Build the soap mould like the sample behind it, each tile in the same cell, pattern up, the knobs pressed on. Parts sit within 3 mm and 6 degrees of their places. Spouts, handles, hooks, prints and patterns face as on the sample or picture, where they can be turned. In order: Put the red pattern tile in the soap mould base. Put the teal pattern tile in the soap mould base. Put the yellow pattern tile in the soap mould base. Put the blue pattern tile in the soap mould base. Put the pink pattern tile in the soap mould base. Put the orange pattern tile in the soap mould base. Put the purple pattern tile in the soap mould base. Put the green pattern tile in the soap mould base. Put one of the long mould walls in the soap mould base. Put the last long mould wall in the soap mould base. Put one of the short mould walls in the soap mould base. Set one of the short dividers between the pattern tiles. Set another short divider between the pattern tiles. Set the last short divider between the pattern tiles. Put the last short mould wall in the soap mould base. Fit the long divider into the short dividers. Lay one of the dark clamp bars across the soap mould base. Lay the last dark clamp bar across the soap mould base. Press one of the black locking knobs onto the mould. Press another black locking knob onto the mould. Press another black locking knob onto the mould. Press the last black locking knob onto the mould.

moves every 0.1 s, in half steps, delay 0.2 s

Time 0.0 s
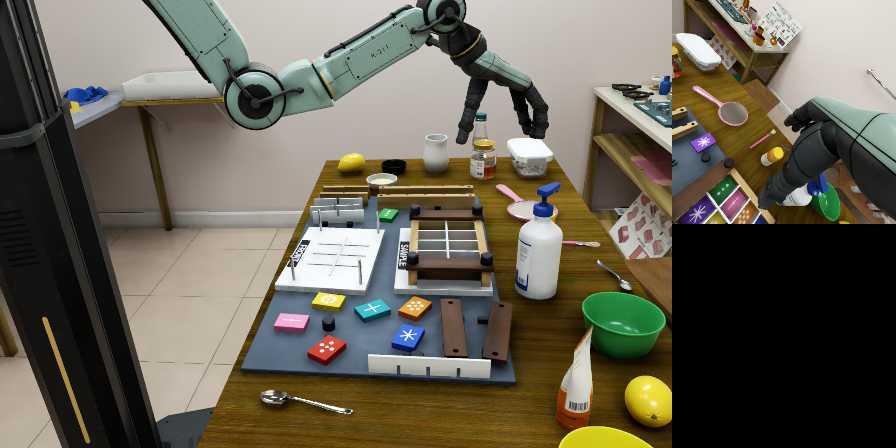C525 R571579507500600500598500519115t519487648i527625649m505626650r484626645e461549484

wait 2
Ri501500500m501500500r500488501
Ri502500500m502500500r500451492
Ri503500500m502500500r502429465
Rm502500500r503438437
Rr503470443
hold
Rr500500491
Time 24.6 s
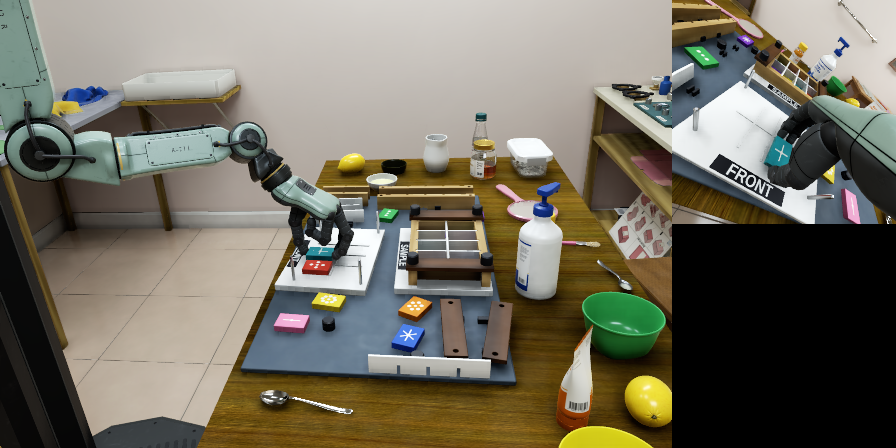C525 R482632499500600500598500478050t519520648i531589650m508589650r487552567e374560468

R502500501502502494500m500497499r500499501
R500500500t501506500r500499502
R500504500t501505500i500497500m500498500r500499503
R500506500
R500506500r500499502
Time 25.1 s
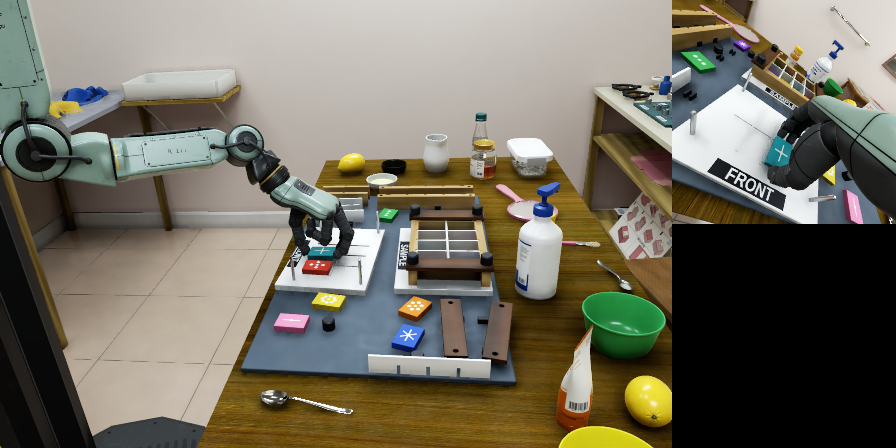C525 R483632499505600501597496477050t519519649i531588650m508589650r487551569e372560467

R498506499r500499502
hold
hold
Rr500500501
hold
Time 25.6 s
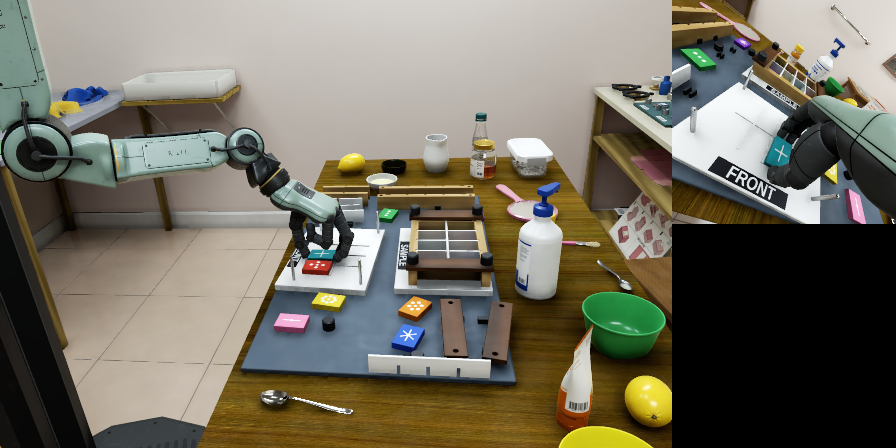C525 R483633499505600501597496477051t520519649i531589650m508589650r487550572e373560468

Rt500504500i500498500m500499500
R500498500t500501500i500499500
Rt500499500i500501500m500501500r500500499
hold
Rt500499500i500501500m500501500
Rt500499500i500501500m500501500
Rt500497500i500503500m500503500
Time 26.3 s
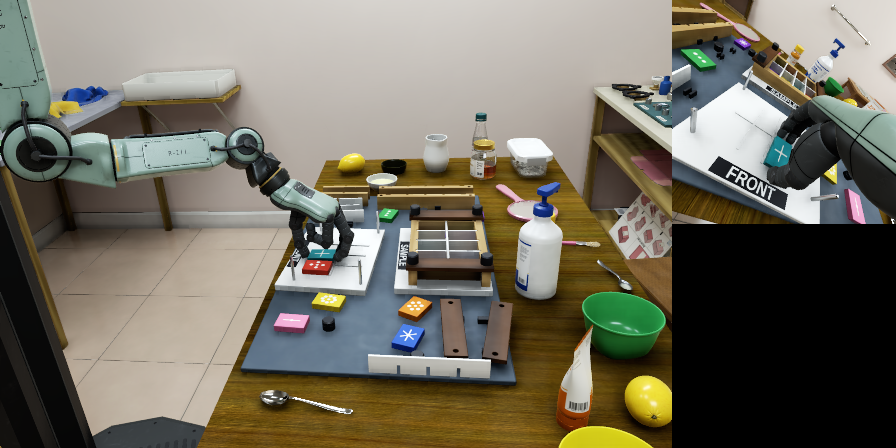C525 R483633499505600501597496477053t519518649i531590650m508590650r487550572e372560468

Rt500495500i500507500m500507500r500499503
R500496500t500497500r500499505
R501474498t500499500r500499506
R501450490t500501500r500499505
R504452454499504502500
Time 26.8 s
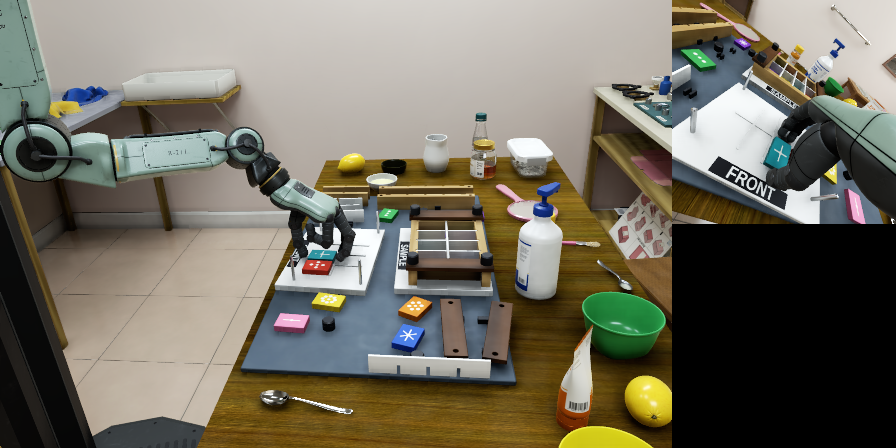C525 R483631499505600501597496477064t519514649i531597650m509597651r487549576e372560467

R509466415499508504500t500501500r500500502
R509476397499510504500
R509482391499510504500
R509488392499508504500
R508496403497508503500
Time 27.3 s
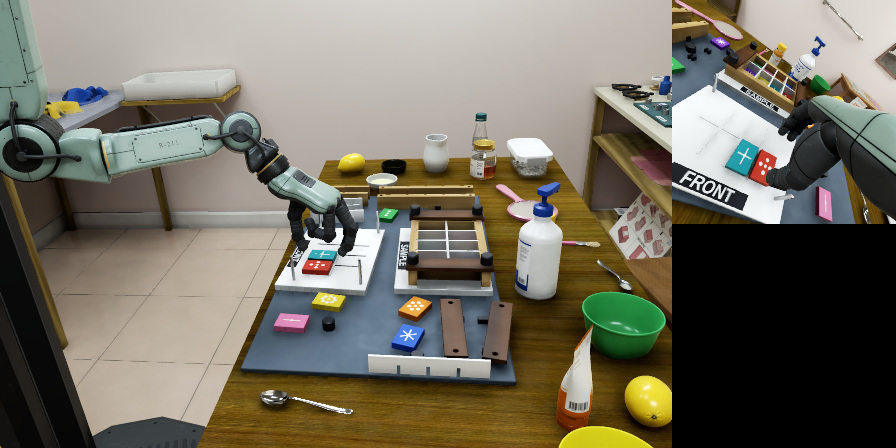C525 R485622481502600501596498472063t519515649i531597650m509597651r487549580e369560469

R508520434
R505544468498504501500
R501550490
R501540498
R499522502
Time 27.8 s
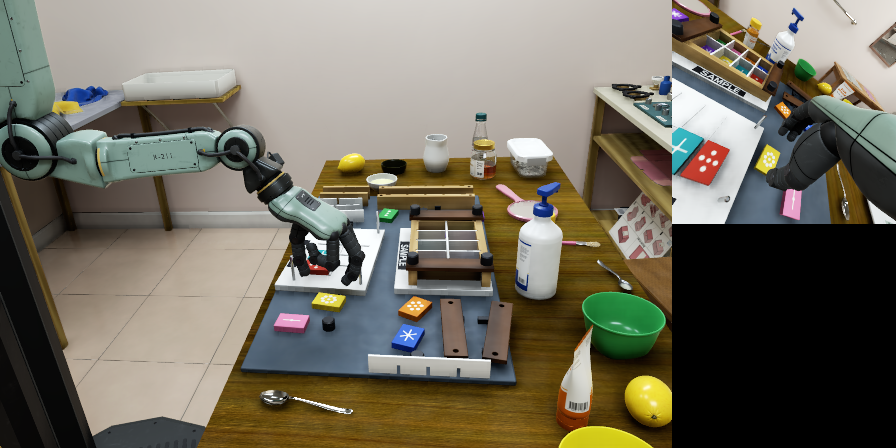C525 R486627462499600500594501467063t519515649i531597650m509597651r487549580e371560470

hold
hold
R500500500
R500502500
R500512500
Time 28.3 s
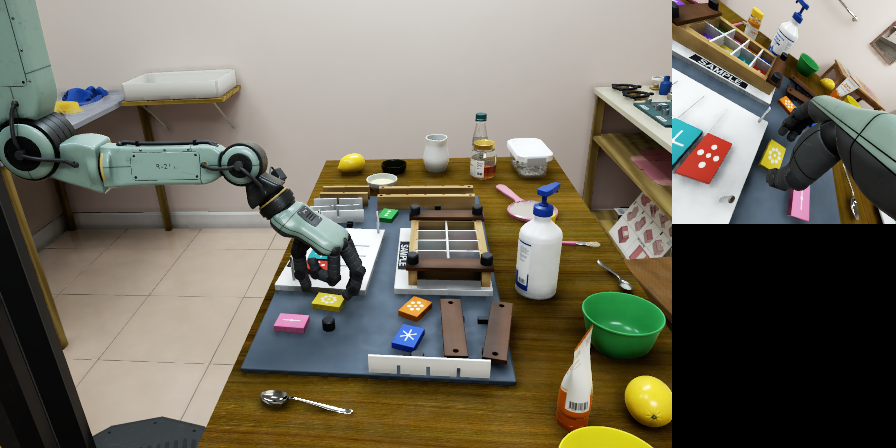C525 R486631462500600500594500466063t519515649i531597650m509597651r487549580e371560470

R501524498
R501526498
R500522500
R500512500
hold
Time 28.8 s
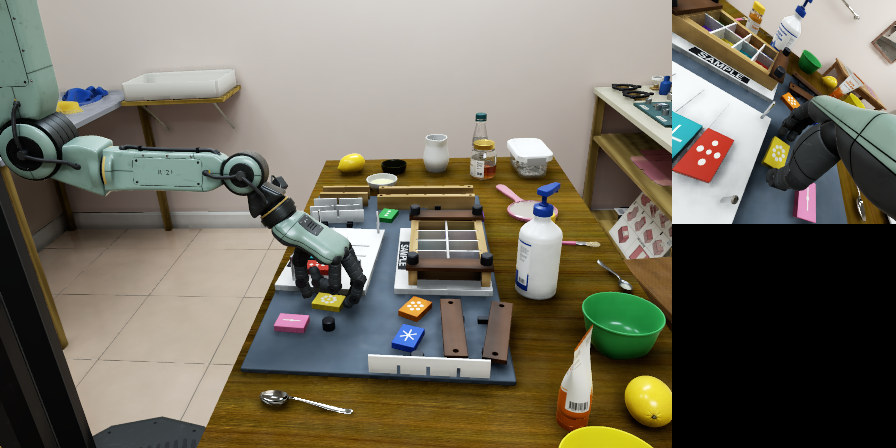C525 R486636462500600500594500466063t519515649i531597650m509597651r487549580e372560470

hold
R499502502t500502500i499498500m500497500
Rt500505500i499495500m500494500
R500502500
Rt500504500i500494500m500494500
Rt500504500i500494500m500494500
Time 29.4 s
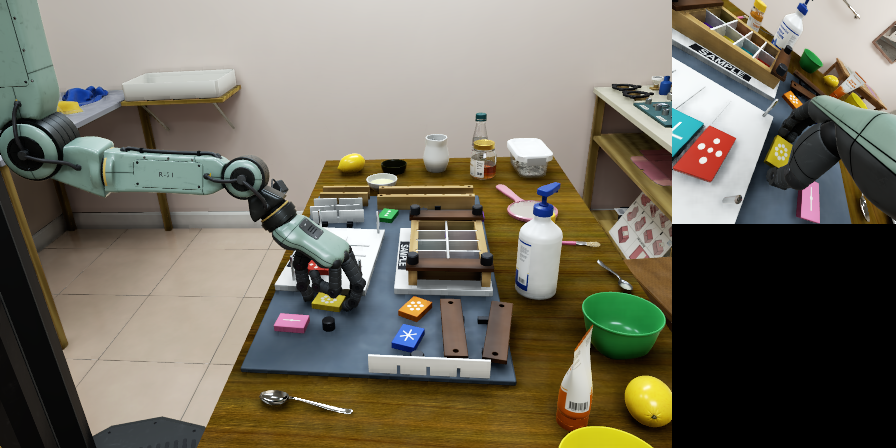C525 R486637462500600500594500466055t519519649i530593650m508593651r487549580e372560470

Rt500504500i500494500m500494500
Rt500502500i500498500m500498499
R500498500t500506499i500498499m500498498r500500498
R500482500t501509499i500497499m500497498r500500496
R500464500
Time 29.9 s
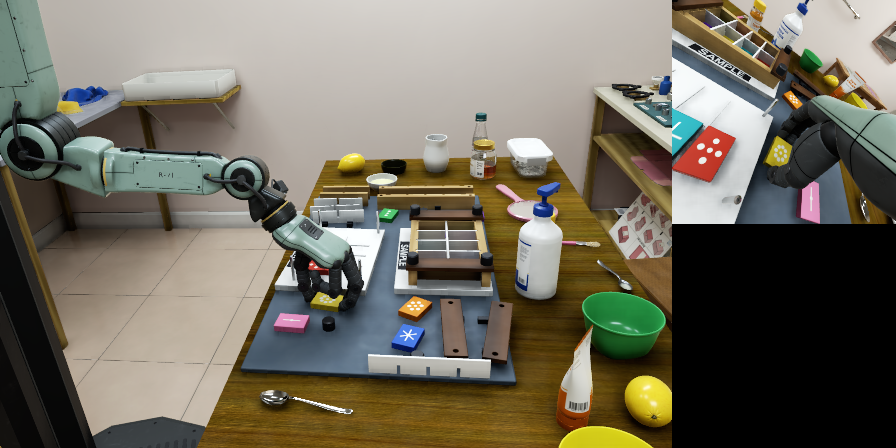C525 R486637462500600500594500466051t519519649i531589651m509589650r487549579e372560470

R498456499t501509499i500495499m499495499r500500496
R499454502r500500497
R500452508r500500497
R501452519500498500500r500501497
R499462549500496500500
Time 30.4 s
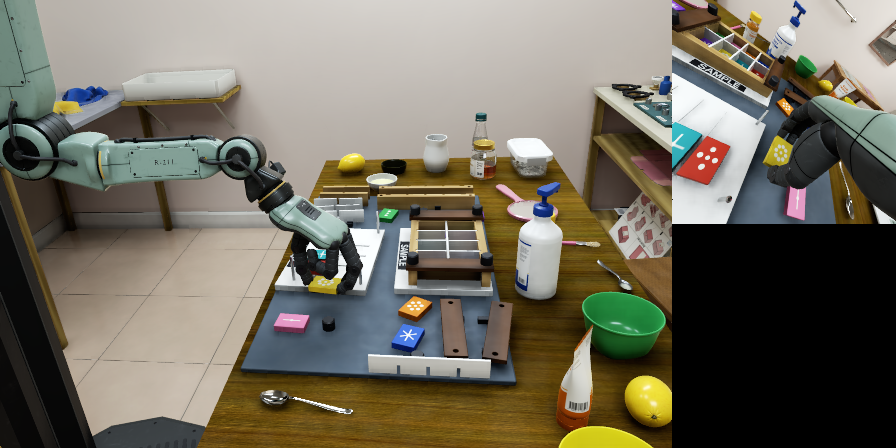C525 R486625463500600500594500466050t520520649i531589650m508589650r487549573e370560470

R499478581500494500500r500501497
R498492599500492500500
R498498605502492501500r500501497
R500500608502492501500
R500502608502492501500
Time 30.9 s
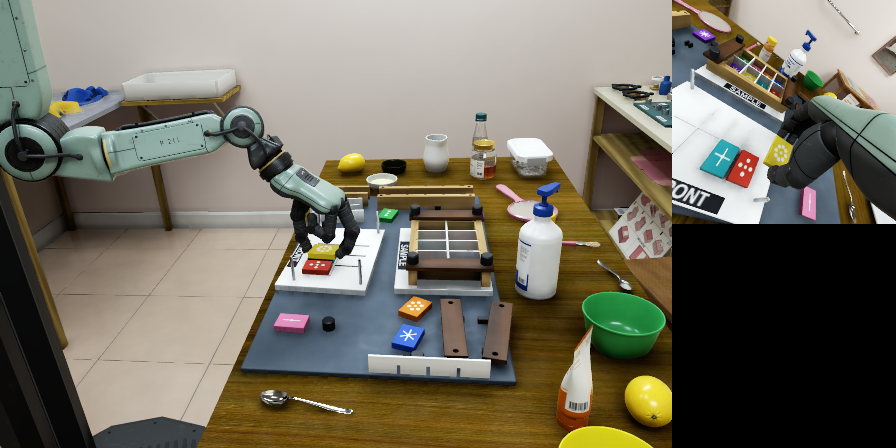C525 R486619484500600499596499472050t520520649i531589650m508588650r487550569e371560468

R497508603501492502500t500509499r500501499
R498516593502494501500
R498532560502496501500
R501546525
R501548504
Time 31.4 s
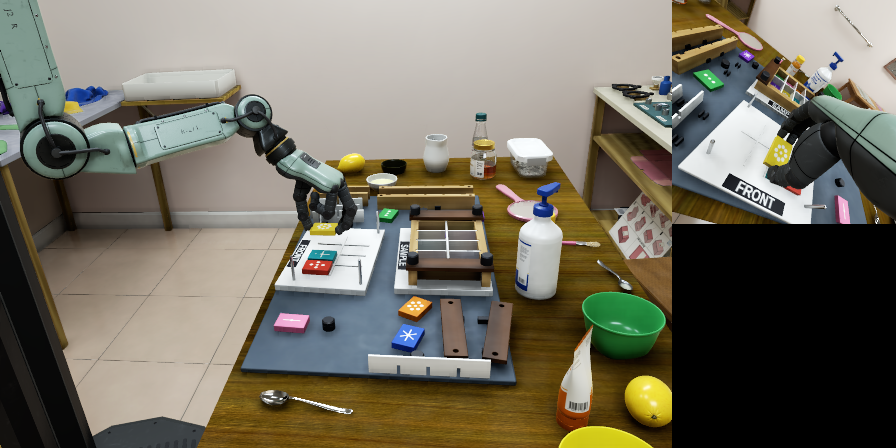C525 R485625510500600499597500477050t519520649i531589650m508588650r487551568e379560471

R500538500
R500520500
R500506500
hold
hold
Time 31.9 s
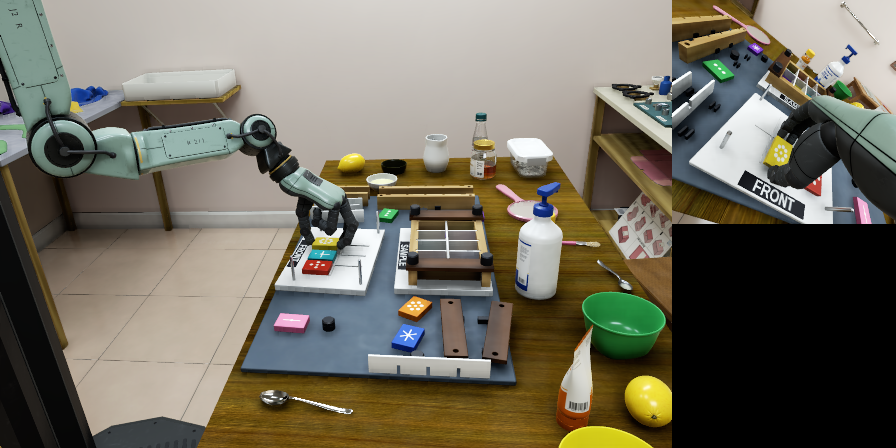C525 R485632510500600500597500478050t519520649i531589650m508588650r487551568e380560471

R501500498501498496500t501508499i499496500m500497500
R502502499502496494500t500507499i499497500r500500501
Rt500506499
Rm500497499r500499502
R501502498r500499502
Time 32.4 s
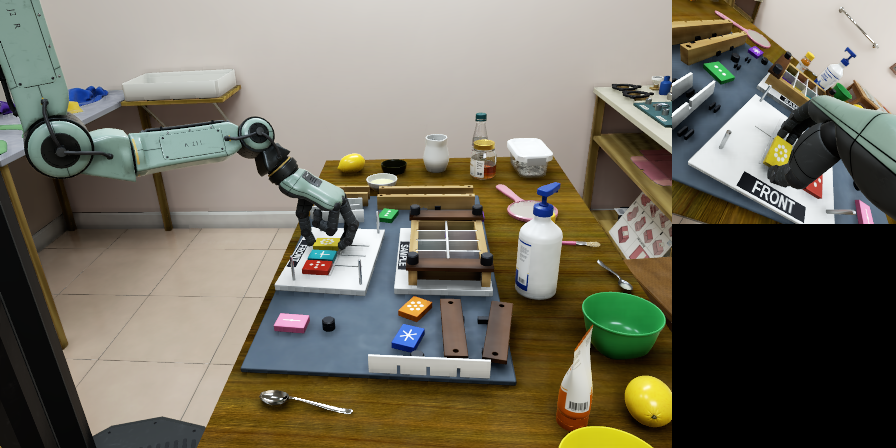C525 R486632510503600501598498479050t519520649i530589650m508589650r487551568e379560471

R501506498t500506499r500499503
R500506500m500498500
R500504500t500505500
R500502500i500497500
Rr500499501
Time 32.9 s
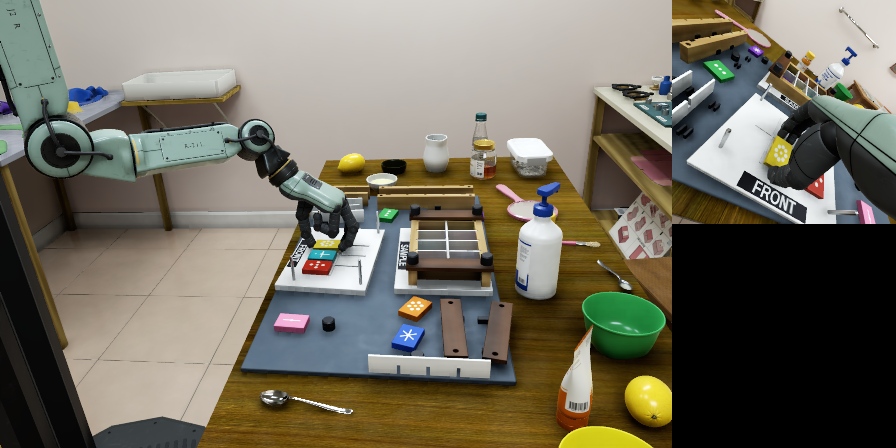C525 R486633510503600501598498479050t519519648i530589650m508589650r487550572e379560471

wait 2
Rt500503500i500499500m500499500
R500498500t500500499i500500499m500499500r500501499
Rt500499500i500501500m500501500
R500500500i500501500
Rt500499500i500502500m500502499
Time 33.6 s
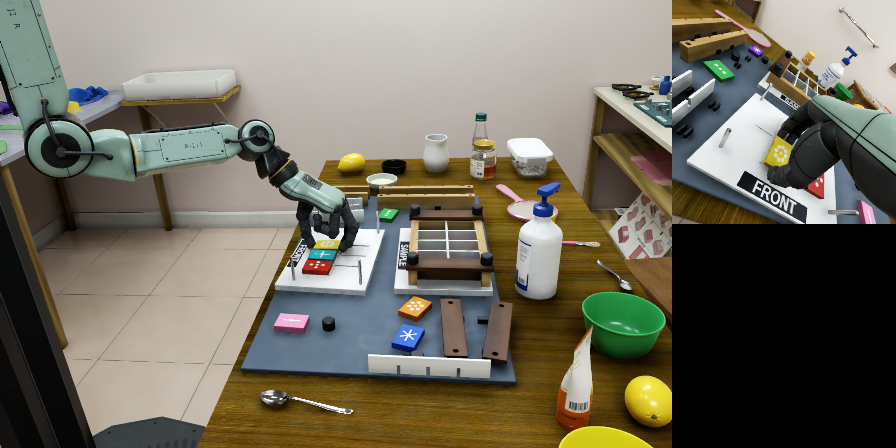C525 R486633510503600501598498479052t519518649i530589650m508589651r487550572e379560471

Rt500499500m500502500
Rt500496500i500505500m500505500r500500501
R500498500t500498500i500505500m500505500r500499504
R500486500t501500500r500499506
R500474500r500499506
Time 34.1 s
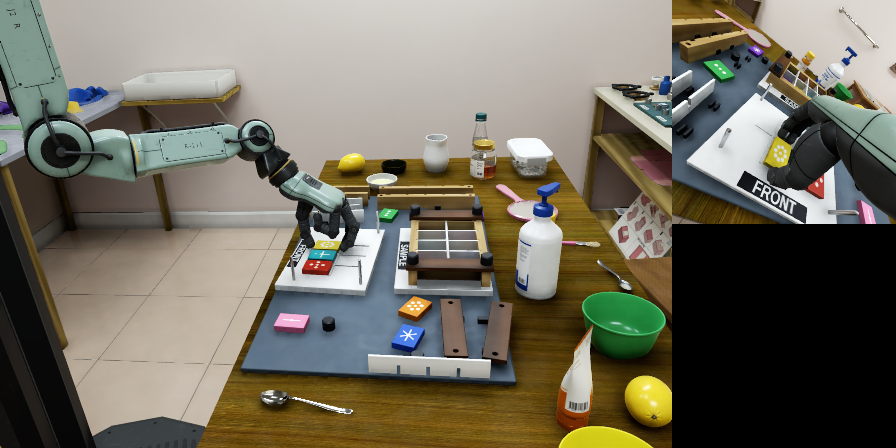C525 R486633510503600501598498479058t519516649i530593650m508593650r487550572e379560471

R500472500r500499504
R498476499t500501500
R498486499
Ri500499500r500500501
hold
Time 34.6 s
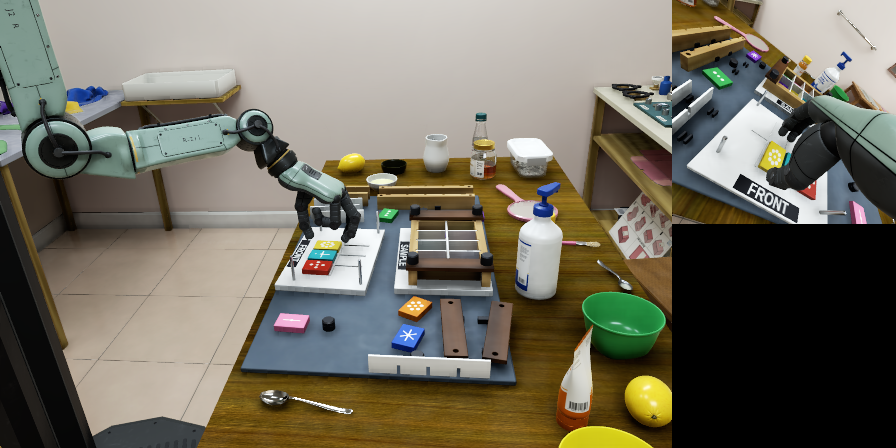C525 R486627510503600501598497479060t520517649i531596650m508596650r487548579e378560470

hold
R502478501t500504500i500497500m500496500
R503456497t500505500i500495500m500495500
R509456474500502500500t500505500i500495500m500495500
R521468448500506500500t500504500i500494500m500495500
R531486424499508502500t500504500m500496500
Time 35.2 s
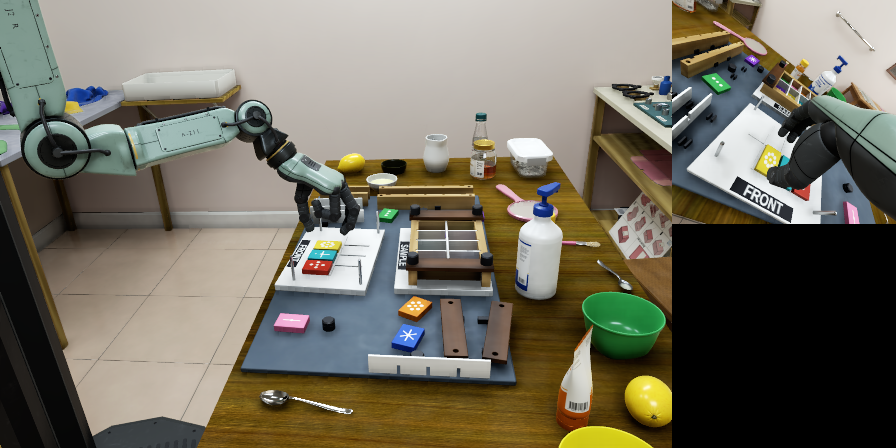C525 R486621509503600501598497479052t520520649i531592650m508592650r487549580e378560470

R539500409499508502500t500501500i500498500m500499500
R541510403500508500500t500505499i500497499m500497499r500500498
R539510401500510500500t500502500i500500499m500499500r500499500
R539508401498510499500t500503500i500498500m500498500r500500499
R539508401498510499500t500499500i500501500m500501500r500500501
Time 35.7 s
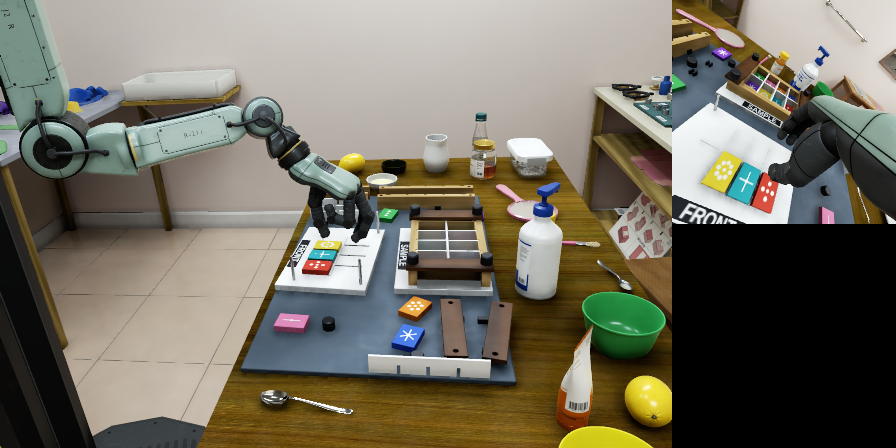C525 R495619486502600501596499472042t520525648i530586650m508587650r487549579e381560471

R539510401498510501500
R541510401498510501500i500501500m500501500
R541510403498510499500
R539508403498510499500
R539508403498508499500
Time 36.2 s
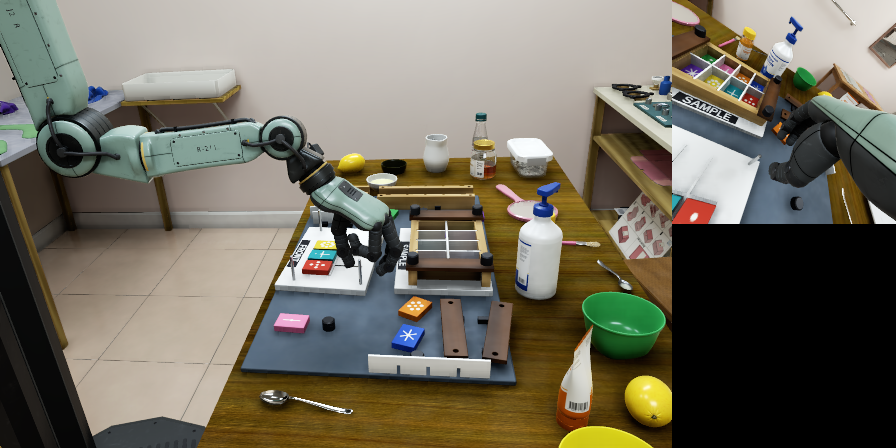C525 R506622459500600501593500464043t520525648i530587650m508587650r487548579e392560469

R540510405498508499500
R536518414498508499500
R530524429498508499500
R517532461
R505534489
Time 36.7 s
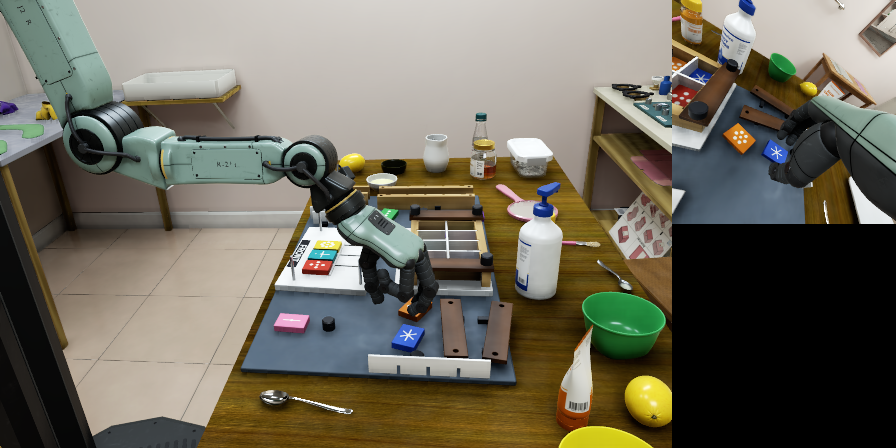C525 R517626433500600501590500457043t520525648i530587650m508588650r487548580e406557463

R498522501
hold
hold
hold
R502514501
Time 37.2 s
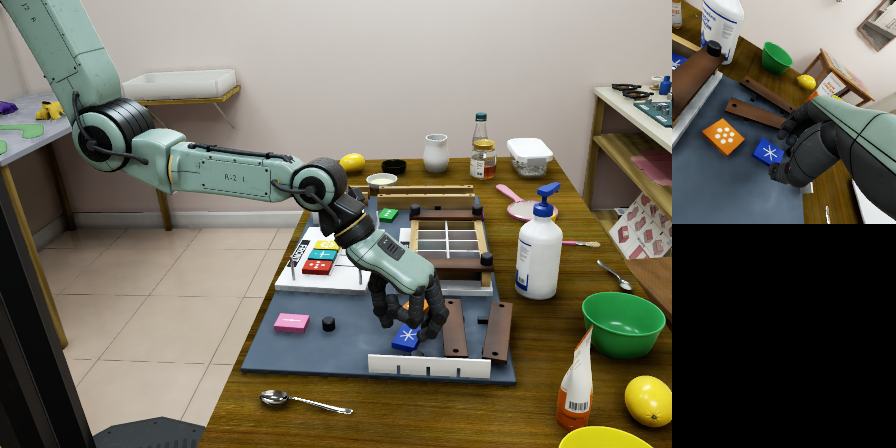C525 R518631430500600500590500455043t520525648i530587650m508588650r487548580e407556462

R502524501
R500526500
R500522500
R498514499
hold
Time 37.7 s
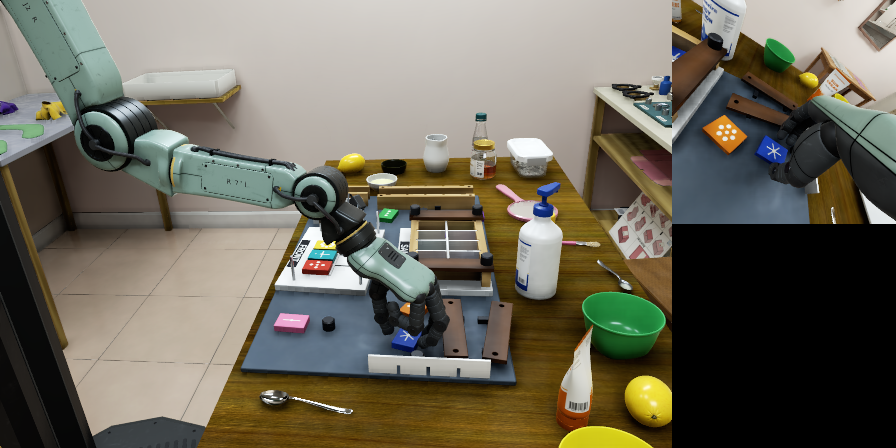C525 R518636430500600500590500455043t520525648i530587650m508588650r487548580e409556462

hold
hold
Rt500501500i500499500m500498500
R502502501t500505500i500496500m500495500
Ri500496500
Ri500496500m500495500
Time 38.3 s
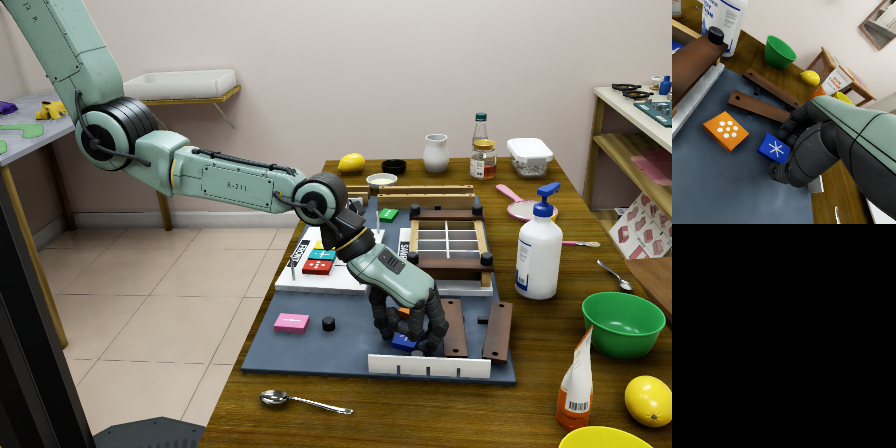C525 R518637430500600500590500455042t520525648i530586650m508587650r487548580e409555462

Rt500499500i500496500m500495500
Rt500501500i500499500m500499500
Rt500506499i500499500m500499499r500500498
R500496500t500509499m500499499r500500496
R500474500i500498500m500498499
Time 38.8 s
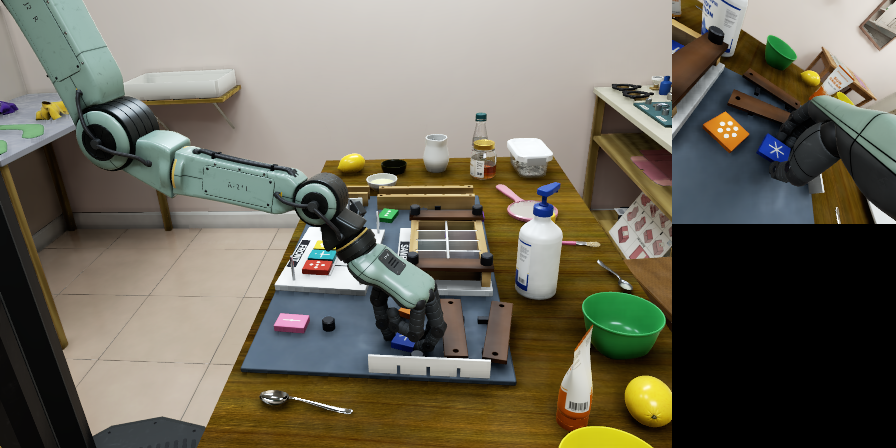C525 R518637430500600500590500455036t520527649i531582650m508582650r487548580e409555462

R497450503499504502500t500508499i500496499m500495499r500500496
R490436522499514502500i499495499r500500497
R483436541500528500500r500500497
R474456557500538500500r500501497
R471476567499544502500
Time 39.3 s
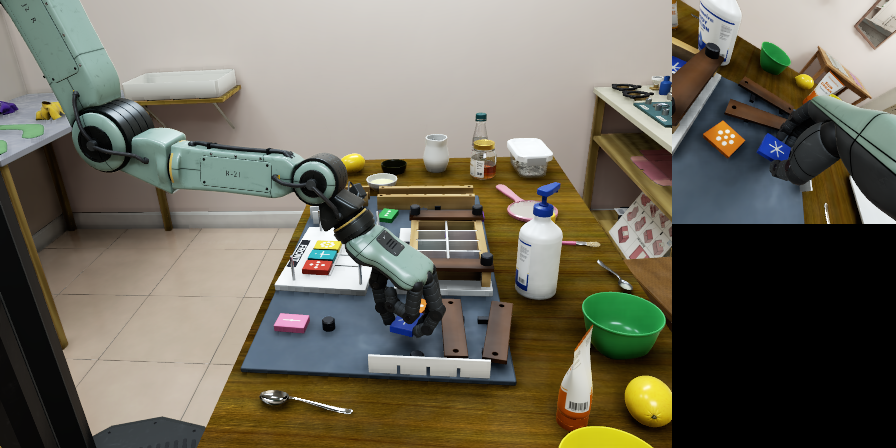C525 R517626433500600500586500449034t520529649i531582650m508582650r487548574e404557465

R468486570499546502500t501508498i500496499r500501497
R467484574500550500500
R464484579500554500500r500501497
R462482585501558502500
R461480591501562502500
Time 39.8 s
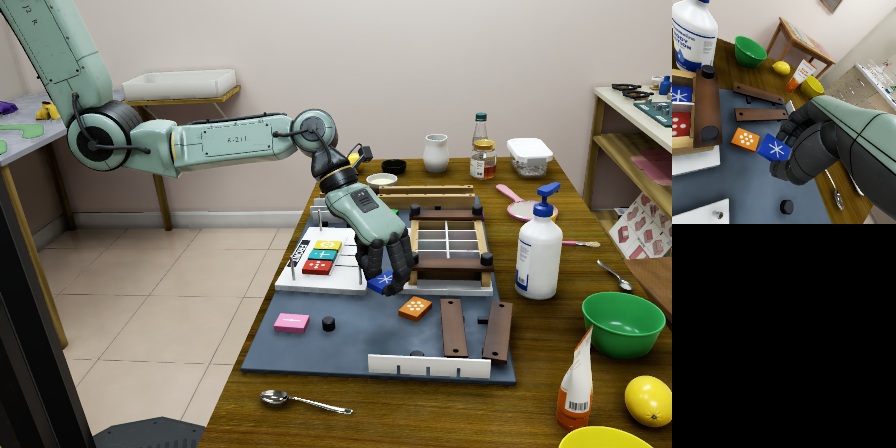C525 R508619452501600500556499417034t520529649i531582650m508582650r487550570e401558472

R460480593501564502500r500501499
R458482592501562502500
R461486589501560502500
R466496580501554504500
R477520554501536504500
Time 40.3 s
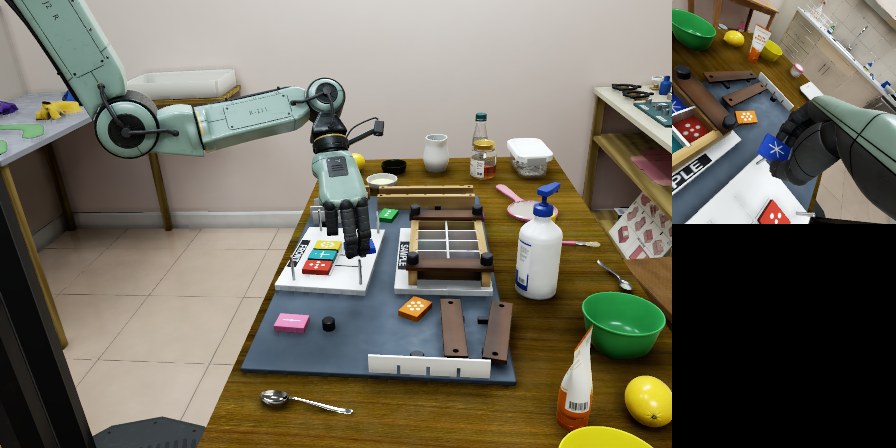C525 R497614476502600500501500400034t520529649i531582650m508582650r487551568e411555481

R489540526501518502500
R496546507
R499540502
R500538500
R500538500500500500500
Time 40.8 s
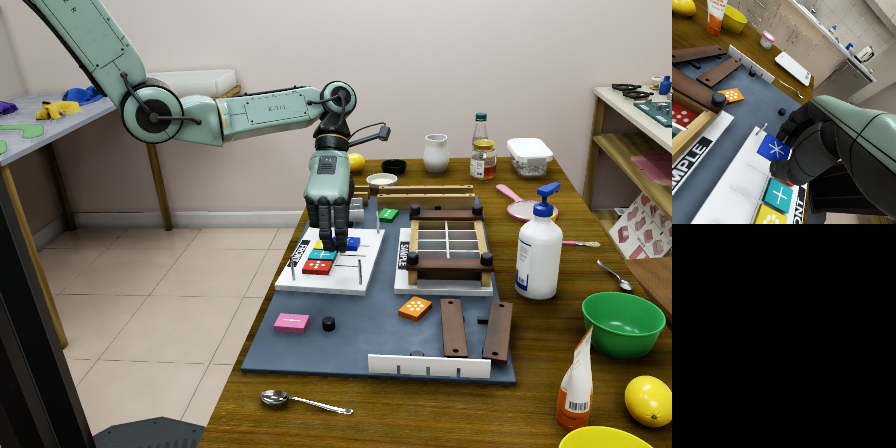C525 R493622486500600500478500402034t520529649i531582650m508582650r487551568e416552485

R500536500
R500532500
R500518500
hold
hold
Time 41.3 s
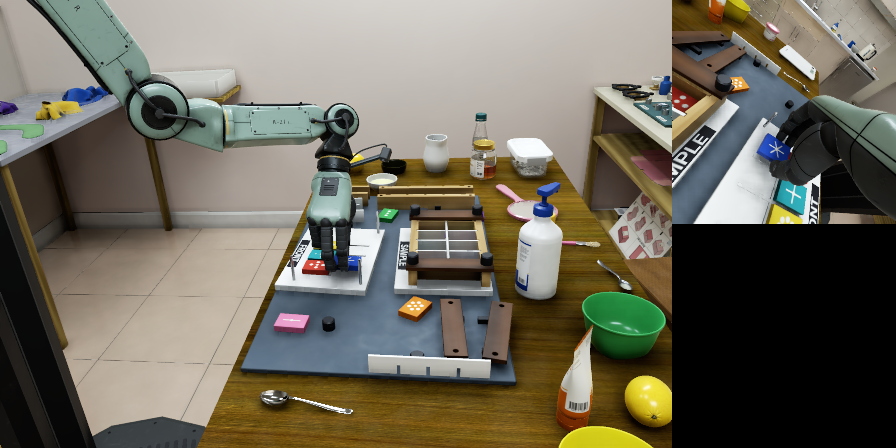C525 R493632486500600500478500402034t520529649i531582650m508582650r487551568e418551486

R498500499502500499500
R499502498t501507499i500497500m500497499
R499504498501498498500t501506499r500500501
R500506500i500498499r500499502
R500508500t500505499r500499503
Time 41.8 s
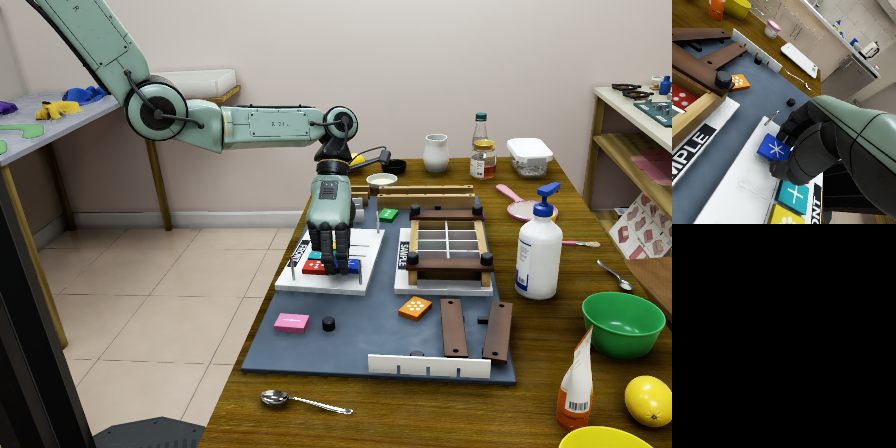C525 R492632486501600501478501402034t520529649i531582650m508582650r487551568e417552485

R500506500
Rr500500502
R500500500m500498499
Ri500498500r500500502
hold
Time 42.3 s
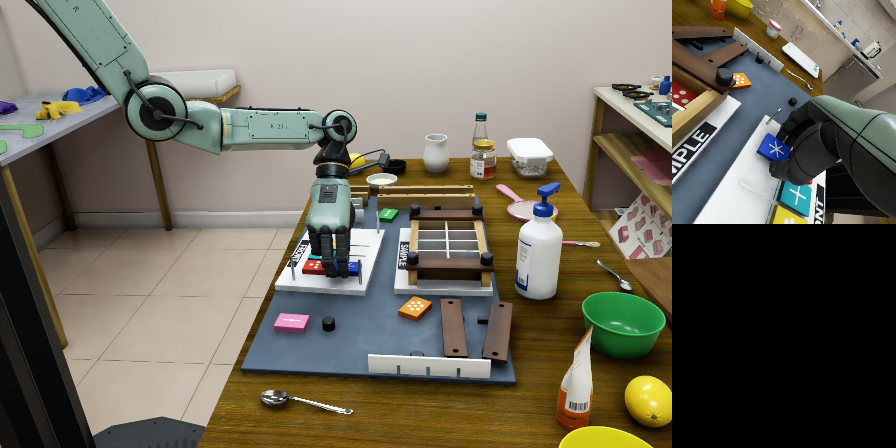C525 R492633486501600501479501402034t520529649i531582649m508582650r487550571e417552486

Rt500504500
Rt500501500i500499500m500499500r500500499
R500498500t500499500i500500499m500501500
Ri500501500
R500500500t500499500i500501500m500501500
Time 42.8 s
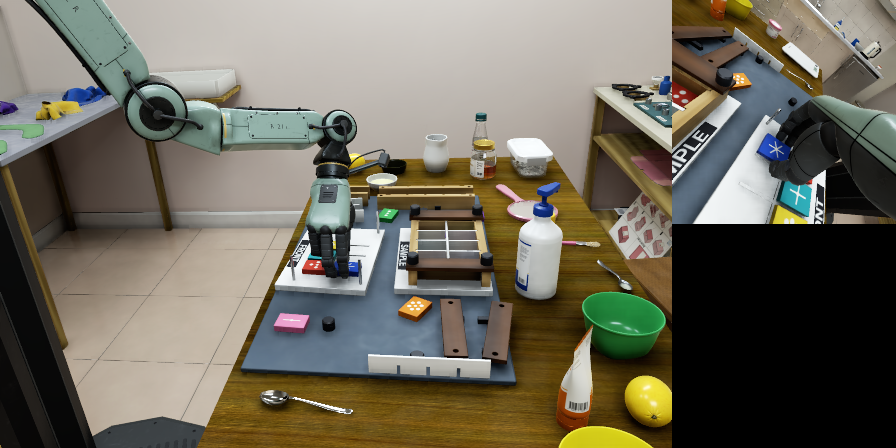C525 R492633486501600501479501402036t520527649i531583649m509583650r487550571e417552486

Rt500499500i500502500m500501500
Rt500497500i500503500m500503500
Rt500496500i500504500m500504500
R498496499t500497500m500505500r500499504
R496480493i500502500r500499506
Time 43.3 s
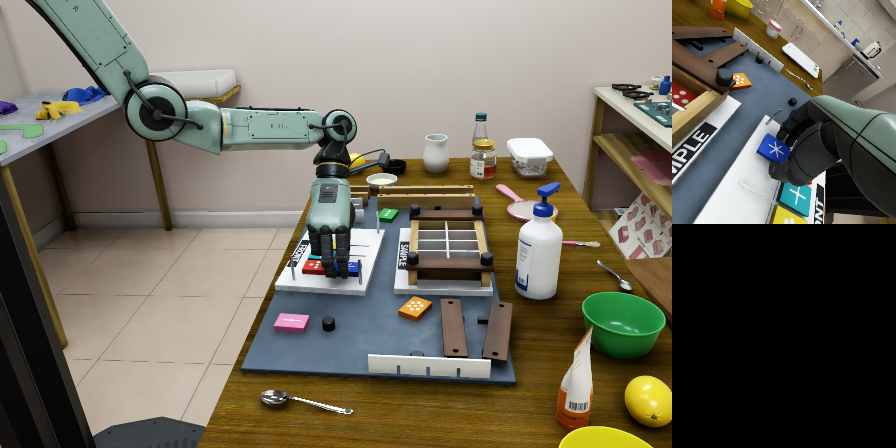C525 R492633486501600501479501402042t520525649i531586650m509586650r487550571e417552486

R490466483r500499506
R473474455i500501500r500499504
R457490428r500499503
R449498414499500502500
R450498412
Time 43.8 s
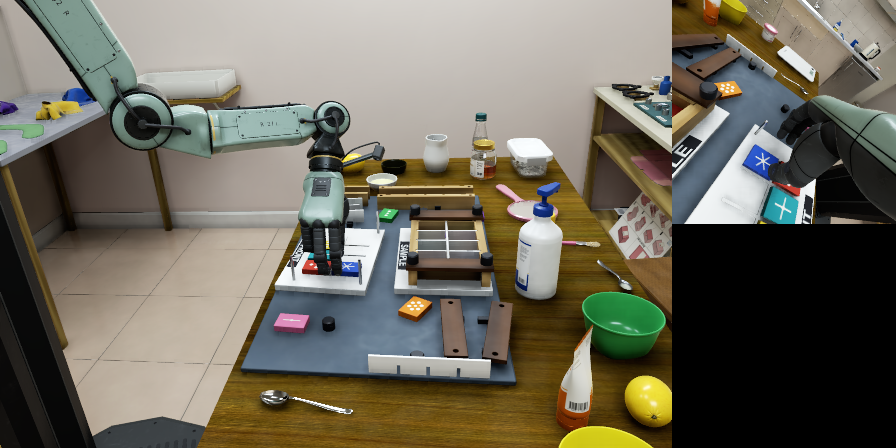C525 R487628476501600501479501402046t520523649i531588650m509589650r487548579e408556480

R451500414
R452500416498500501500
R455498421
R462502434
R476514460
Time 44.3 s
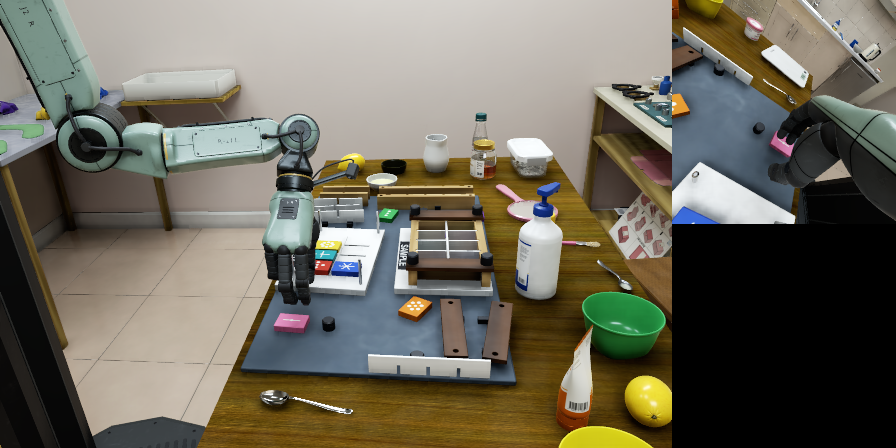C525 R473627451500600501479501402046t520523649i531588650m509589650r487548580e391560472

R490524485
R499518498
R500506500
R500500500
hold
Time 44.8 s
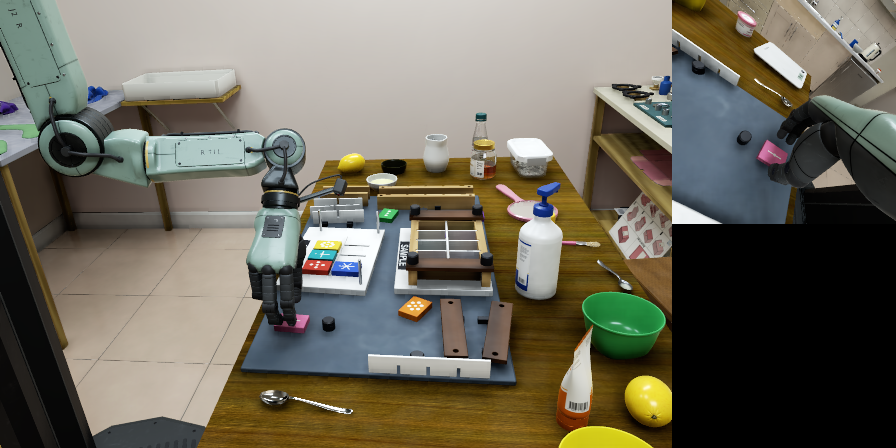C525 R470631448500600501479501402046t520523649i531588650m509589650r487548580e388560471

R500502500
R500512500
R500522500498502499500
R500526500
R500522500500500500500
